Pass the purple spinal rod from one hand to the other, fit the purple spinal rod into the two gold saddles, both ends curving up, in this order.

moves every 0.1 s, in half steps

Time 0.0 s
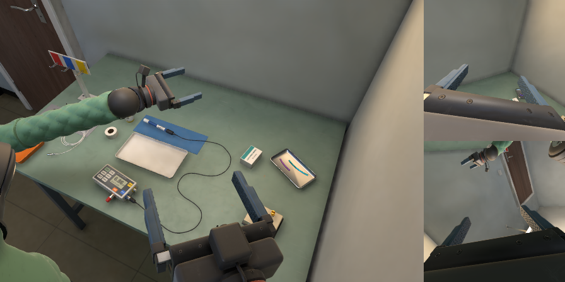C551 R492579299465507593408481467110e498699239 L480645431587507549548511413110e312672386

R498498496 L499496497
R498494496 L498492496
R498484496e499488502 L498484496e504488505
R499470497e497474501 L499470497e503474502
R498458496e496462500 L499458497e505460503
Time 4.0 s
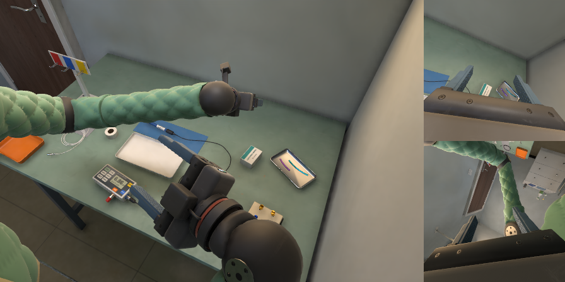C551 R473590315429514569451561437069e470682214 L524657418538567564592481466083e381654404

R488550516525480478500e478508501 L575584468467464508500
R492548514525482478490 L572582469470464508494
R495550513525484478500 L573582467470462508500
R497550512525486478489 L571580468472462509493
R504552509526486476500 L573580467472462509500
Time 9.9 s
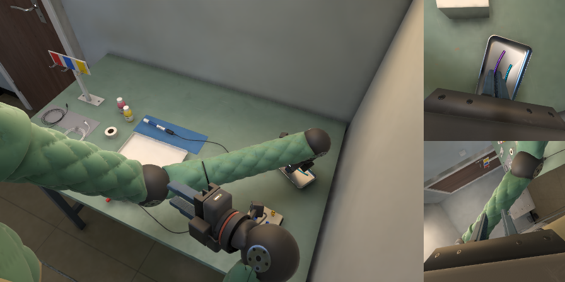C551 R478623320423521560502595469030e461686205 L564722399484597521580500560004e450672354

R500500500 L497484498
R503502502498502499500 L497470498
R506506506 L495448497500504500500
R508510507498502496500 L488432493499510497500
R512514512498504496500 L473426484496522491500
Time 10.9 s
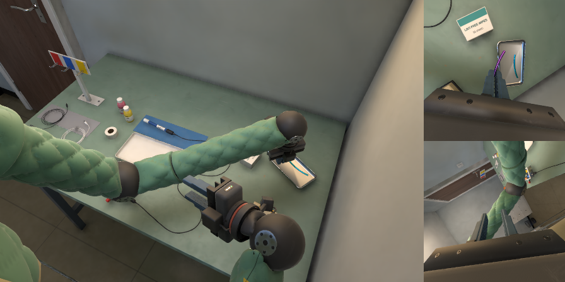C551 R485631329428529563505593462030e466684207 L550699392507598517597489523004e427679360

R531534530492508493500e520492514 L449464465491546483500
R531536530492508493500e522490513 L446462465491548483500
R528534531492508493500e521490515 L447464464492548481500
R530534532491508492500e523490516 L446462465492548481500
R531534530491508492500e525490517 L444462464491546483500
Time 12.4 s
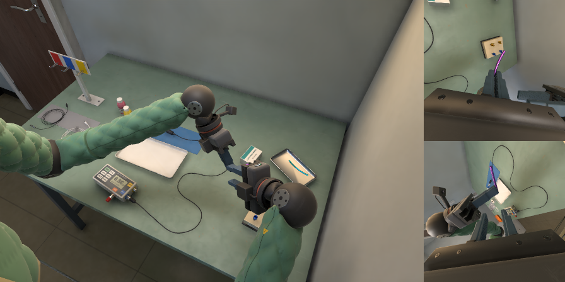C551 R509658354448553567511581443030e478678217 L508671366540583460541445427004e370672377

R511510509498504496500 L454470472494536487500
R509506505 L468476479496526491500
R505504503498502499500 L479486485497516493500
R502500501 L491492492498508499500
hold
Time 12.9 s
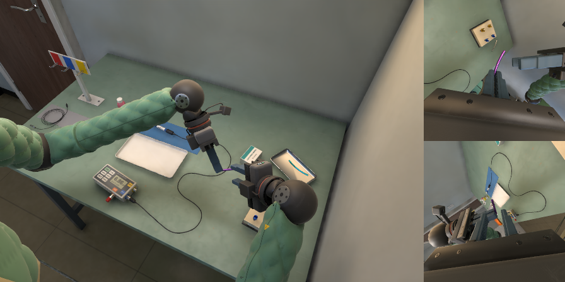C551 R511661356450555567510580441030e479677218 L500666361536578449521440423004e364669380

L498496496500500500500
L498498496
hold
hold
hold
R492504505500502500493
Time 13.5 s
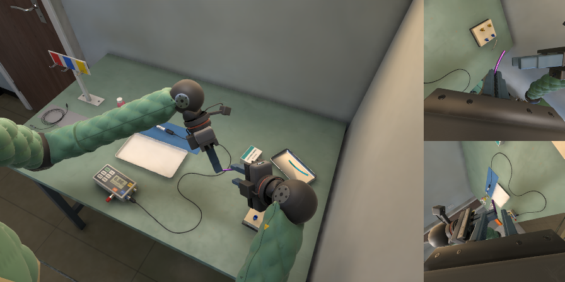C551 R511661356450555567511580441030e479677218 L500666361536578449521440423004e363669380

R487512513499502502492
R480518521500502504500
R478520524e481504524
R480518521501502503500
R485510514500502500500
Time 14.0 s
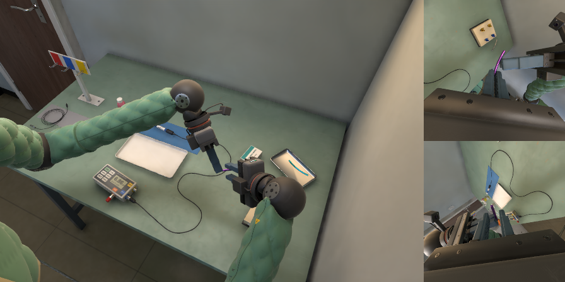C551 R507666361450554567507580441022e475679221 L500666361536578449521440423004e364669380

R492504505
hold
hold
R498496496500500500478
hold
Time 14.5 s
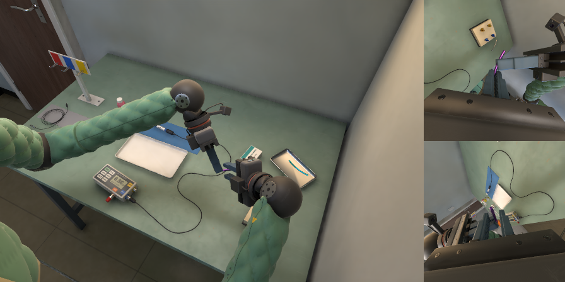C551 R506667362450555567507580441022e474679222 L500666361536578449521440423004e364669380

hold
R498496499
hold
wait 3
L498498496500500500514
hold
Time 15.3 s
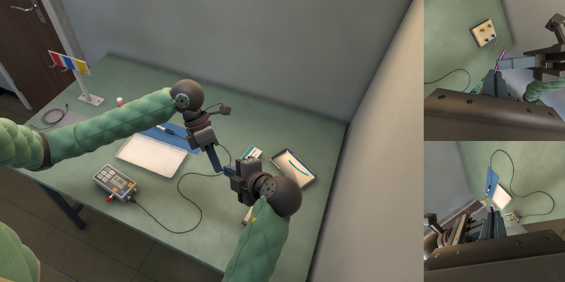C551 R506667362450555567507580440005e475679222 L500666361536578449521440423004e363669380

hold
hold
L497492501
L494486506e509498505
R503496495 L487474511e504494509
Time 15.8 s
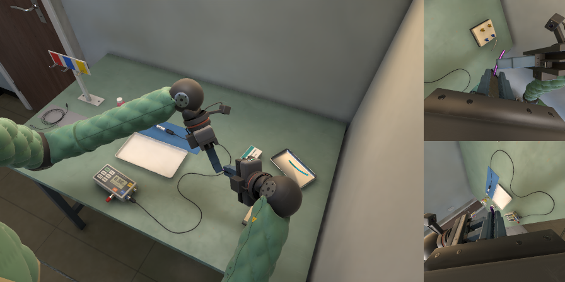C551 R506666362450555567507580441005e475679222 L500665362536578449521440423018e363669381

R511492493 L477460519e497488517
R523498486496504500500 L462448524500500500511e487482522
R534512478487512502500 L445440525e473478521
R541528474478522505500 L433436523500502500521e462476517
R541542471471530506500 L428436520e442454535
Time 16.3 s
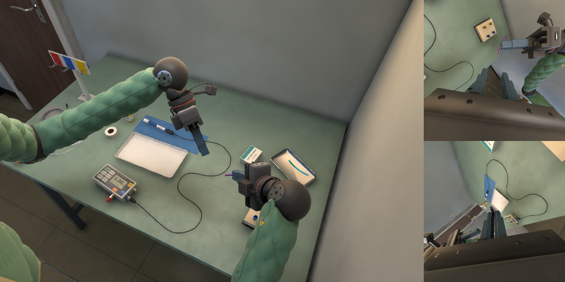C551 R513669359454559566501575433005e477678220 L489652369536578449520440423039e356664384

R538552472466532505500 L431444514500500500511e434438547
R535556472464532506500 L438450514
R538556472464534506500e508496502 L453462509
R537554469465534504500e506496506 L470474503
R536552470465532504500e507494509 L486486501
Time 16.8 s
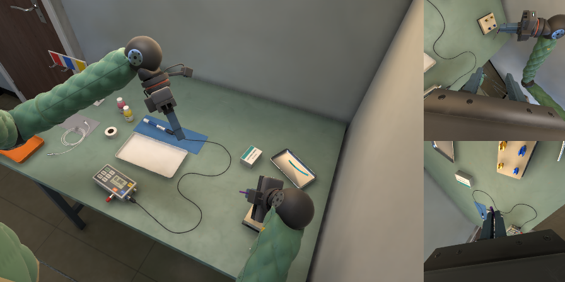C551 R523684352469576556474550417005e477678217 L475641372536578449521440423050e344655389

R536554468464534506500e512492512
R532548470466530505500e511492513 L497496498
R527542474472526504500
R519530481477520503500
R513520487485514502500e523490504
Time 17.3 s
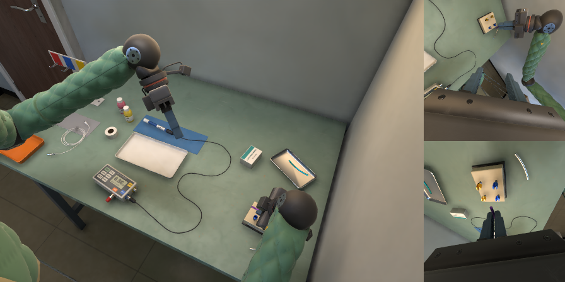C551 R531697345477589540451525416005e479677218 L475641372536578449521440423050e343654389

R506510490492508502500e523490500
hold
hold
hold
R498496499
hold
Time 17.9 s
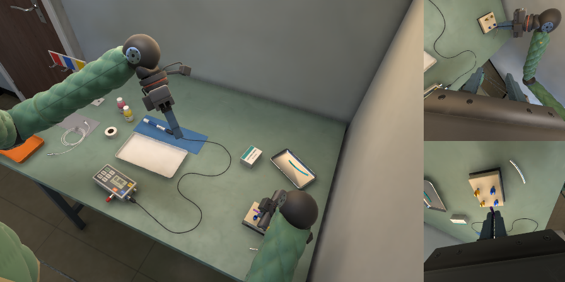C551 R532698344477590538448521417005e482676217 L475641372536578449521440423050e343654389

hold
hold
R498496499
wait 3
R502500501497500501500
R506504506495500504500
R510508515492498509500
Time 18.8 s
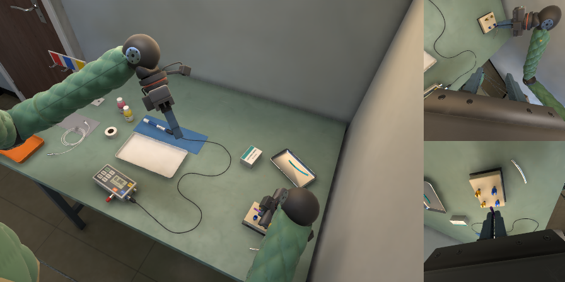C551 R533699346475590535448518417005e483675219 L475641372536578449521440423050e343654389

R512514523492498514500
R516518531488498516500e545462557
R520522533487498518500e560450555
R519524527489498514500
R511526516491498511500
